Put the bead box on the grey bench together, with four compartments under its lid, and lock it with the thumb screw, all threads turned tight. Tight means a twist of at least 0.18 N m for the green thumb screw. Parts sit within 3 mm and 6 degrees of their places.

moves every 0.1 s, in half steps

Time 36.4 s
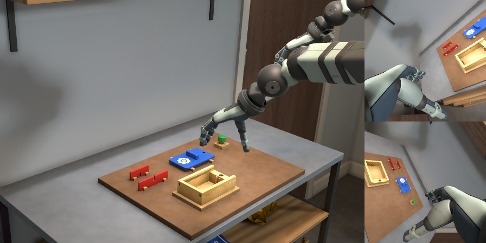C523 R590602604500600501408500539081t513490603i518589604m503590605r489590602e675562610 L533621511499600500592500461080t513510603i518411604m503411605r489410602e596551448

R501498497 L502498499
B504502497
B513508490
R499500498 B526515481
B537522473
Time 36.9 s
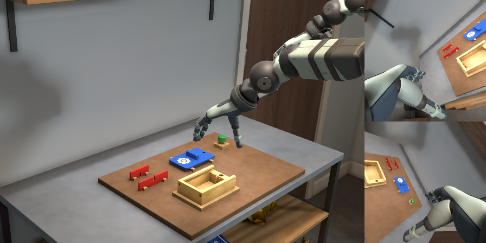C523 R587601607500600500409500542081t513490603i518589604m503590605r489590602e672562609 L527620515499600500590501457080t513510603i518411604m503411605r489410602e589551450

B546526467
B550529464
L499502498 B550528464
B544526467
B536521473
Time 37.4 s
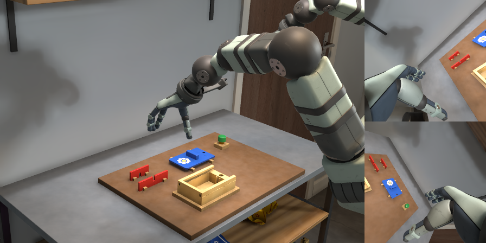C523 R570602614501600500415501553081t513490603i518589604m503590605r489590602e657562606 L499621531500600500585500447080t513510603i518411604m503411605r489410602e555551458

B525514482
B512507491
hold
R511498500
hold
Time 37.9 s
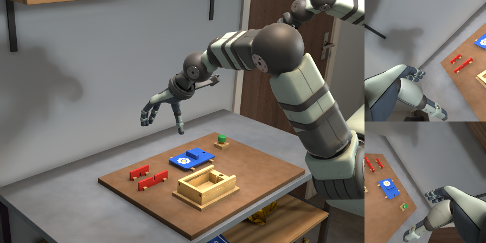C523 R569601615500600501417500555081t513490603i518589604m503590605r489590602e654562606 L496620534499600500583501444080t513510603i518411604m503411605r489410602e547551460

hold
hold
hold
hold
hold
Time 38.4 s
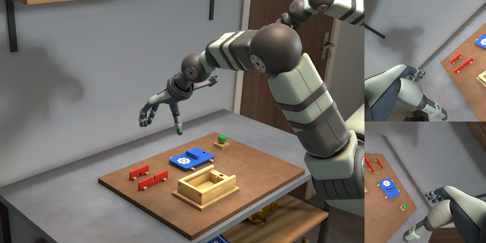C523 R568602616501600500417500555081t513490603i518589604m503590605r489590602e653562606 L495621534500600500583500445080t513510603i518411604m503411605r489410602e546551461

hold
hold
hold
Lr500504501
Li501500500m501500500r500524499
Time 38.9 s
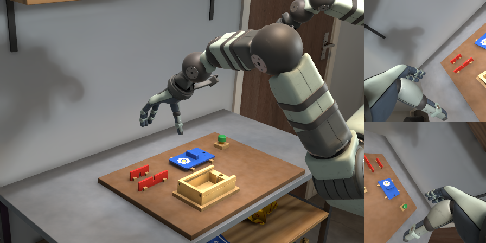C523 R568602616501600500417500555081t513490603i518589604m503590605r489590602e653562606 L495621534500600500583500445080t513510603i518411604m503411605r489411602e546551461

Li502500500r501550481
Lm502500500r502549460
Lr503527457
hold
Lr500500490
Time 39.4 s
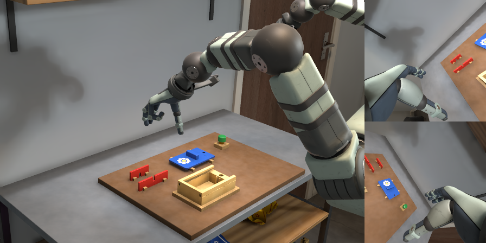C523 R569602616501600500417500555081t513490603i518589604m503590605r489590602e653562606 L496621534500600500583500445080t513511603i520411604m505411605r492466557e546551461

Lr500500497
hold
Ri499500500m500489500r500496501
Ri497500500m500467492r500476499
Ri496500500m501453473r501450481
Ri496500500m502462461r502452459
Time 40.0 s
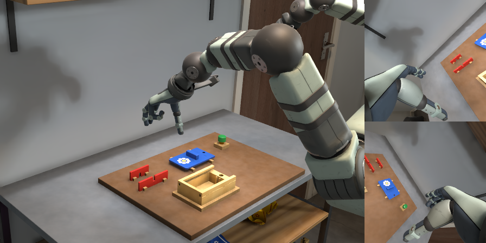C523 R569602616501600500417500555070t513490603i515589604m504555595r489561599e653562606 L496621534500600500583500445080t513511603i520411604m506411605r492466556e546551461

Rm502482467r503473457
Rm501495483r501494473
Rr500501491
Rr500500497
L501504502t500497501i500505501m500503500
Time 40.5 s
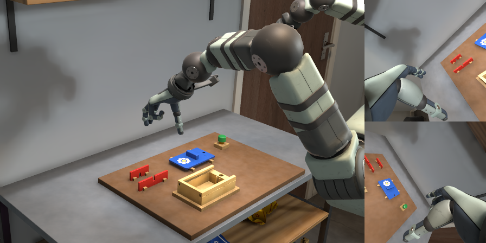C523 R569602616501600500417500555060t513489603i513589604m505536563r492534556e653562606 L496621534500600500583500445080t513511603i520411604m506411605r492466556e546551461

L497518514500502500500t500494501i500509501m500506500
L493538531500506500500t500491501i500511501m500509500
L488562550500508500500t500490500i500510500m500510500
L483578563500510500500t500490500i500510500m500511500
L481584569500510500500t500490500i500510500m500511500
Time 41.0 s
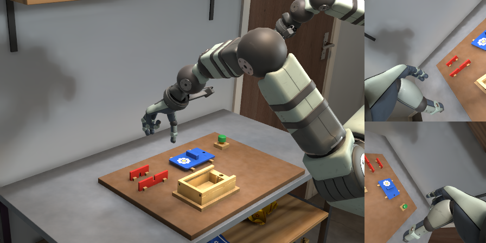C523 R569602616501600501417500555060t513489603i513589604m505536563r492534555e653562606 L493633544500600499580500440060t513498604i520427605m505423605r492466556e540556471

L483584570502510499500t500489500i500511500m500511500
L485584569503510501500t500489500i500511500m500511500
L484584567503510501500t500489500i500505500m500507500
L482584568500510500500t500497500i500503500m500505500
L485584563500510500500t500497500m500504500
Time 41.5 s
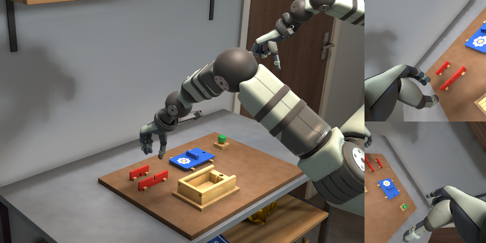C523 R569602616501600501417500555060t513489603i513589604m505536563r492534555e653562606 L488653561500600500575500434033t513484605i520439606m505437605r492466556e532572491

L487582553501508502500i500503500m500502500
L491572536503506501500t500490498i500506499m500505499r500500498
L495554519t500499500i501500500m500501500r500500499
L500532504t500501500i500498500r500500501
L501514497r500500501
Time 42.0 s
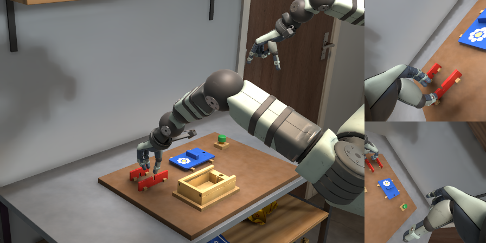C523 R569602616501600500417500555060t513489603i513589604m505536563r492534555e654562606 L485672572500600500571500430026t513480604i520441605m505441605r492466555e529585501

L501504497500500500500t500501500i500499500m500499500
L501498497
hold
L501502497t500498500i500503500m500503500
L497518497t500495500i500505500m500505500
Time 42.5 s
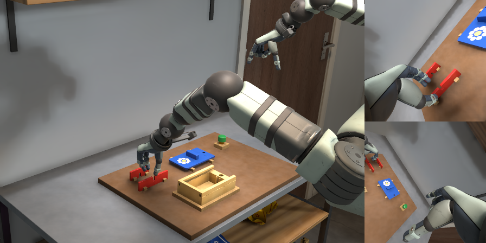C523 R569602616501600500417500555060t513489603i513589604m505536563r492534555e654562606 L485672572500600500571500430027t513481604i520441605m505441605r492466556e529586501

L496530495i500505500m500505500
L498534496t500496500i500505500m500505500
L499528498t500497500i500505500m500505500
Lt500497500i500506500m500505500
L501502497t500497500i500506500m500505500
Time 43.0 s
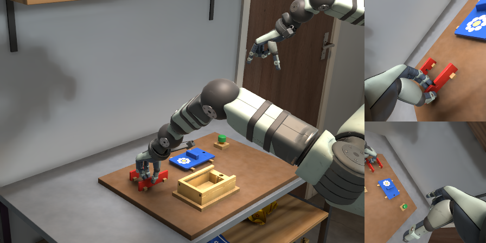C523 R568602616501600500417500555060t513489603i513589604m505536563r492534555e654562606 L485680572500600500571500430014t513475604i520449606m505448605r492466556e528591502

Lt500496500i500506500m500505500
Lt500496500i500506500m500505500
Lt500496500i500505500m500505500
Li500502499m500504500
Lt500496499i499504499m500501499
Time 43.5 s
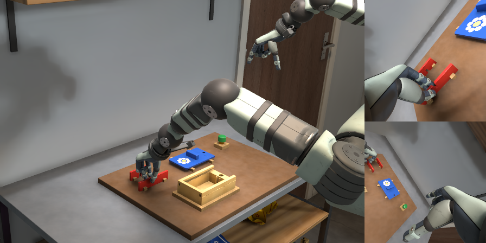C523 R569602616501600500417500555060t513489603i513589604m505536563r492534555e654562606 L485679572500600500571500430003t513472605i521456606m506455606r492466556e528590502

L501492497t501492497i498505497m499503497r500500498
L502476495t501488496i498505498m499504497
L503454497i498506497r500500497
L508432494t501488496i498507497m500505498
L525426492r500500498e511452480
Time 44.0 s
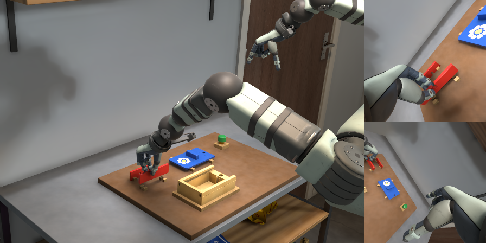C523 R568602616501600500417500555060t513489603i513589604m505536563r492534555e654562606 L485671572500600500571500430001t512470604i520456606m505456605r492466553e529585501

L554440484i499507498r500500498
L580462480
L596482476r500500498
L602494475
L604498474r500500498
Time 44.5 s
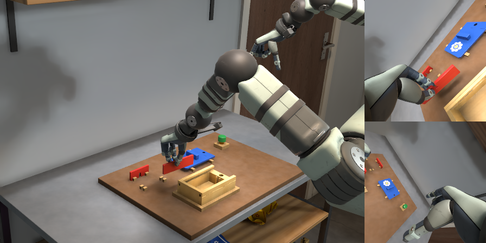C523 R569602616501600500417500555060t513489603i513589604m505536563r492534555e654562606 L505662567500600500571500430001t512470604i521457606m505456605r492466550e535571495

L600502474
L590512476
L568520481r500499499
L537526489
L511524495
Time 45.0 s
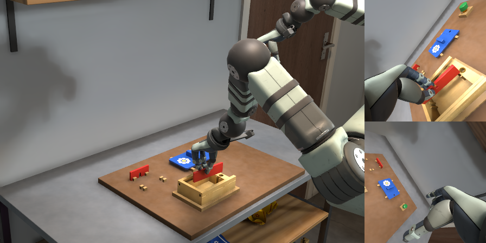C523 R569602616501600500417500555060t513489603i513589604m505536563r492534555e653562606 L524665563499600500571500430001t512470604i521457606m505456605r492466548e540567498

L501514497
Lt502489496r500499499
L501500497
hold
hold
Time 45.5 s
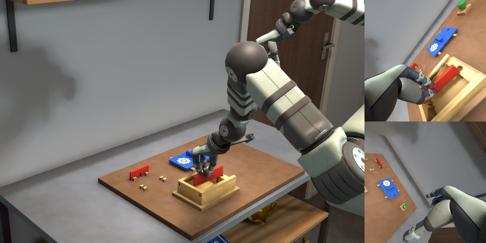C523 R569602616501600500417500555060t513489603i513589604m505536563r492534555e653562606 L525668563500600500571500430001t513470604i521457606m505456605r492464547e539568499

L496502495503496503500
L494504492504492505500
L494506492504492505500
L495508493504494505500
L498510494503494503500
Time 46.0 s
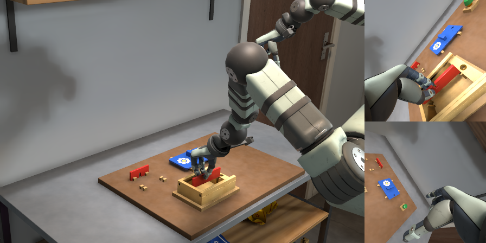C523 R569602616501600500417500555060t513489603i513589604m505536563r492534555e653562606 L524669562497600502574504433001t513470604i521457606m505456605r492464547e540569501

L500510496503496501500
L501510497
L501512497
L499510498
L501510497
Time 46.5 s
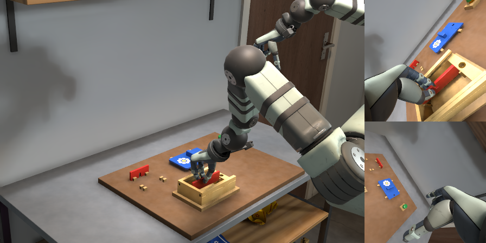C523 R569602616501600500417500555060t513489603i513589604m505536563r492534555e653562606 L523673562496600504576505435001t513470604i521457606m505456605r492464547e539572502

L501510497502500499500
L501512497
L500510496
L501510497e490514502
L501510497
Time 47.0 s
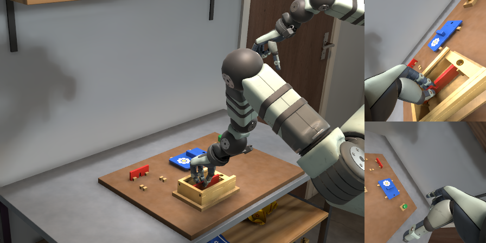C523 R569602616501600500417500555060t513489603i513589604m505536563r492534555e653562606 L523676562496600504576506435001t513470604i521457606m505456605r492464547e538574503

L501512497
L499510498
L499510498
L501506497
hold
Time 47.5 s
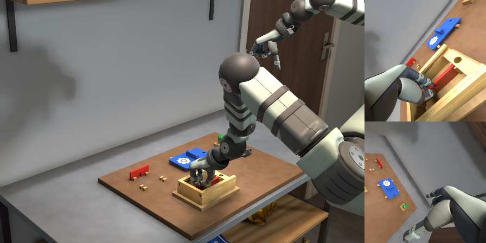C523 R569602616501600500417500555060t513489603i513589604m505536563r492534555e653562606 L523678562496600505576506435001t513470604i521457606m505456605r492464547e537576504

hold
hold
Lt502493498i498504498m500503498
L501500497t500499500i500501500m500501500
L501498497t500501500i500499500m500499500
L501494497
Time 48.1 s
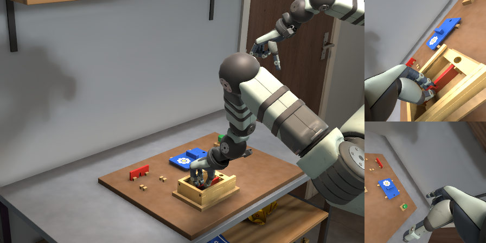C523 R569602616501600500417500555060t513489603i513589604m505536563r492534555e653562606 L523678562496600504576506435003t513472604i521456606m506455605r492464547e537576504

L501480497t500501500i500499500m500499500
L499460498i500499500m500499500
L492436501t500504500i500496500m500496500
L480424504t500507500i500491500m500491500r500501503
L450442516499502498500t500510500i500487500m500488500r500502505
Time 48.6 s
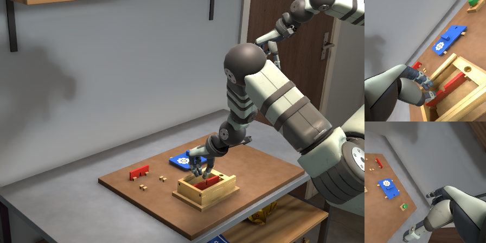C523 R569602616501600500417500555060t513489603i513589604m505536563r492534555e653562606 L521667563496600505576506435012t512476604i521452606m506450605r492465548e539569499

L420472531497504499500i499488499m500490500r500501506
L401496538497504497500t500504500r500501505
L399506539497504499500t500501500i500497500
L400508537499504498500t500499500r500500502
L403506538499504498500t500498500
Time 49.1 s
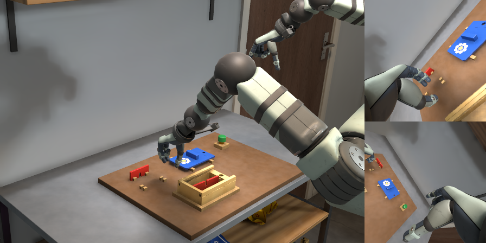C523 R568602616501600500417500555060t513489603i513589604m505536563r492534555e653562606 L500664571498600502574503433030t512483604i520440605m506440605r492466554e534576499

L402504536497504499500
L405506537498504501500
L412516534
L427528528500502500500
L457532516
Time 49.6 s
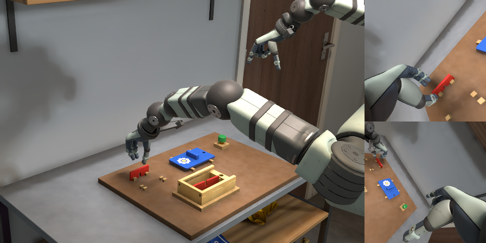C523 R569602616501600500417500555060t513489603i513589604m505536563r492534555e654562606 L474669582501600500572499430028t512481604i520440606m506440605r492466555e531596510

L483526505
L495512498
L500502496
hold
hold
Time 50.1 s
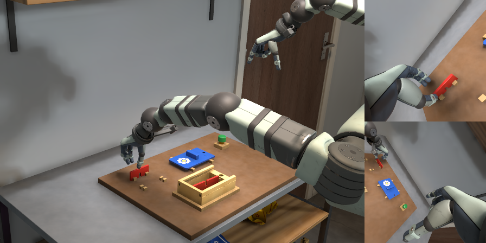C523 R569602616501600500417500555060t513489603i513589604m505536563r492534555e654562606 L472672583500600500571500430028t512481604i520440606m506440605r492466555e531601511

hold
hold
hold
L501496493
hold
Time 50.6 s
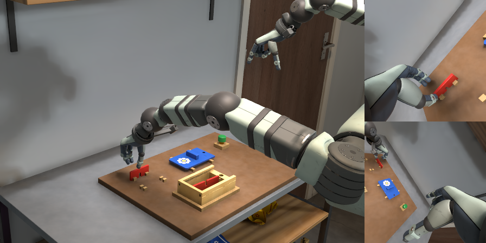C523 R569602616501600500417500555060t513489603i513589604m505536563r492534555e654562606 L472672583500600500572500430028t512481604i520440606m506440605r492466555e531601511

hold
hold
L502516495t500497500i500504500m500503500
L502532495t500495500i500506500m500505500
L502536495i500506500m500505500
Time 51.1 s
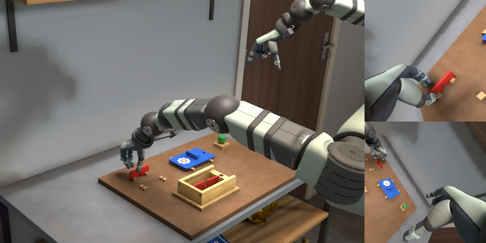C523 R569602616501600500417500555060t513489603i513589604m505536563r492534555e654562606 L472676582500600500572500430022t512479604i520443606m506443605r492466555e531603511

L501530497t500496500i500506500m500505500
L503518497t500496500i500506500m500505500
L503506497i500507500m500505500
Lt500496500i500507500m500505500
L500498496t500496500i499507499m500505500
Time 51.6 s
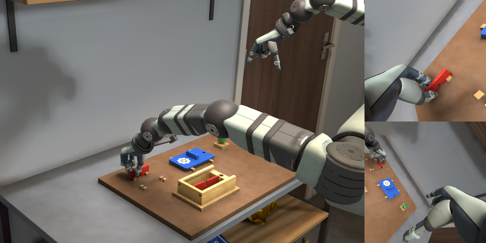C523 R569602616501600500417500555060t513489603i513589604m505536563r492534555e654562606 L472680582500600500572500430007t513472604i521454606m506451605r492466555e531606512

Lt500496500m500506500
Lt500499500i500502500m500506500
Lt500497499i499503499m499501499
L502494495t501493498i499505498m499501498r500500499
L502478495t501489496i498506497m499503497r500500497
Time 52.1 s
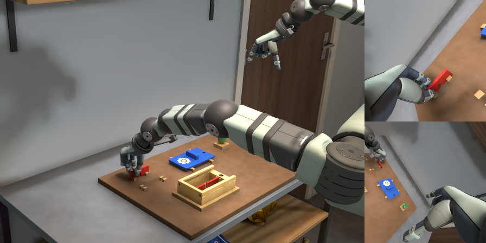C523 R569602616501600500417500555060t513489603i513589604m505536563r492534555e654562606 L472679582500600500571500430002t513471604i520456606m505455605r492466555e531606512

L503456497500502500500
L507432495500504500500t501490497i498506498m500503499r500500498
L514420492500508500500r500500498
L531434485500518500500i499507498r500500498
L548462480500530500500m500504498r500500498
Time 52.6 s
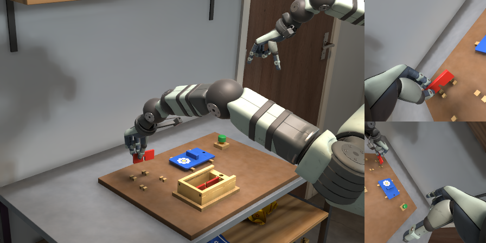C523 R569602616501600500417500555060t513489603i513589604m505536563r492534555e654562606 L476664581500600500564500423001t512470604i520456606m505455605r492466551e531592508

L555484477500536500500e486458456
L557494476500538500500r500500498
L557498476499538498500
L558498478501538497500
L558498478502538499500r500499499
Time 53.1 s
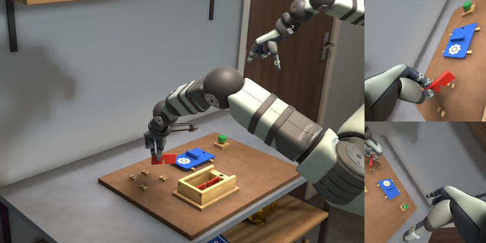C523 R569602616501600500417500555060t513489603i513589604m505536563r492534555e654562606 L491663576500600500535500406001t512470604i521457606m506455605r492466549e528582497

L560498478500538500500
L560498478500538500500
L558498478499538498500r499499499
L558500478499538498500
L558498478500536500500
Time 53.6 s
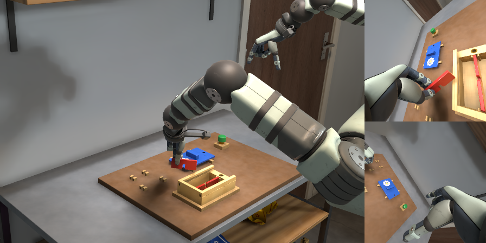C523 R569602616501600500417500555060t513489603i513589604m505536563r492534555e654562606 L506663570500600500501500400001t512470604i521457606m506455605r491464547e528577491

L558498478502536499500
L558498478500536500500
L554498478500536500500
L548500480500532500500
L533508486499522498500
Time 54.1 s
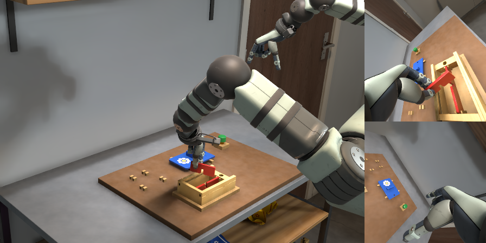C523 R569602616501600500417500555060t513489603i513589604m505536563r492534555e654562606 L520663566499600500471500404001t512470604i521457606m506455605r491464547e529574489

L518516492499512498500
L507512497
L503504497
hold
hold
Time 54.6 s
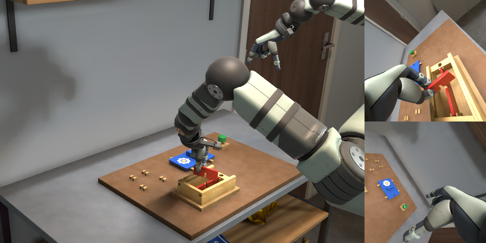C523 R569602616501600500417500555060t513489603i513589604m505536563r492534555e653562606 L521665565500600500468500405001t512470604i521457606m506455605r491464547e529575489

L501498497502498499500
L500502500506494498500
L503508501511490495500
L502510499509494496500
L502510499506500500500t502490497i497507497
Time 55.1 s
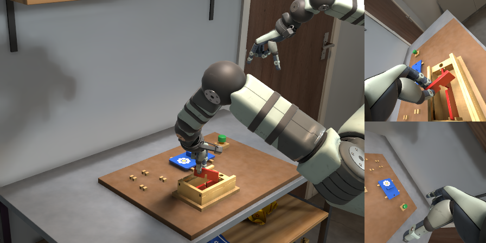C523 R568602616501600500417500555060t513489603i513589604m505536563r492534555e653562606 L522667566502600505472506404001t512470604i521457606m506455605r491464547e527576487

L502510499503504501500
L502512499500506500500
L502510499500506500500
L502508499500508500500
L502508499500512500500
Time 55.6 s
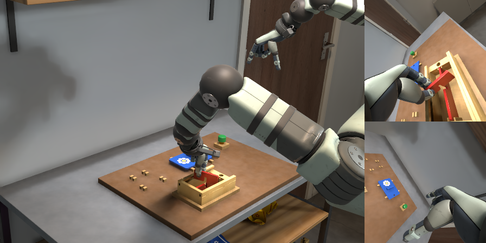C523 R569602616501600500417500555060t513489603i513589604m505536563r492534555e653562606 L522670566503600506466506406001t512470604i519457606m506455605r491464547e526579489

L502506499500520500500
L504504500500530500500
L505502502500536500500
L506504504500540500500
L503506503500530500500
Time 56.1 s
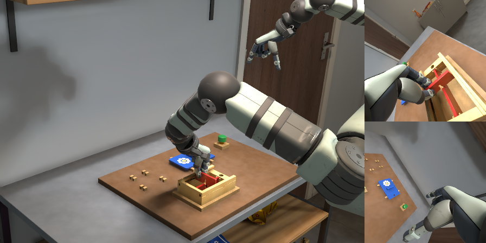C523 R569602616501600500417500555060t513489603i513589604m505536563r492534555e653562606 L523671567504600504441506420001t512470604i519457606m506455605r491464547e526583493

L504510498500516500500i499507497m499503499
L501510497500504500500
L501514497
L501498497
hold
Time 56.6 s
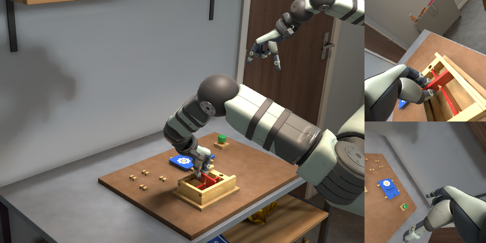C523 R569602616501600500417500555060t513489603i513589604m505536563r492534555e653562606 L523672567504600504438506422001t513470604i520457605m505455605r491464547e525586495

hold
hold
hold
hold
L501496497500494500500
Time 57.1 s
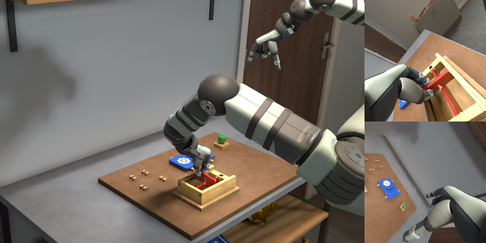C523 R569602616501600500417500555060t513489603i513589604m505536563r492534555e654562606 L523672567504600504438506422001t512470604i520457605m505455605r491464547e526585494

L500494496500488500500
L500492496500482500500
L498494494500480500500
L498494494500478500500
L500496494500478500500
